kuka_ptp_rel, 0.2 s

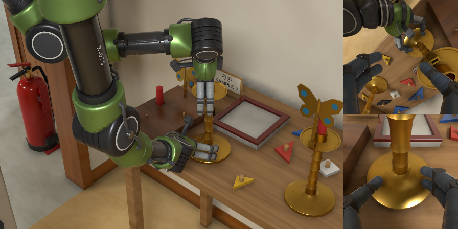R joints -13 1 49 100 -31 -12, 536 -85 791, 84 2 -55, 9 -99 9, 61, tips 0 -38 145, 12 40 147, -12 41 146. L joints -47 25 70 -40 -94 -93, 496 -127 989, 1 0 -100, 73 68 0, 60, tips 0 40 145, 12 -38 146, -12 -38 146. Torso joints 801. Base. Camera -368 -902 1823, 55 58 -60, 71 -70 -2

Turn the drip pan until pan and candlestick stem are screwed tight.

R: PTP_REL {A1 0.04, A2 0.03, A3 -0.06, A4 0.03, A5 -0.04, A6 -0.05}
R: GRIP(62.7)
L: PTP_REL {A1 3.75, A2 -1.82, A3 2.59, A4 0.22, A5 1.79, A6 -3.36}
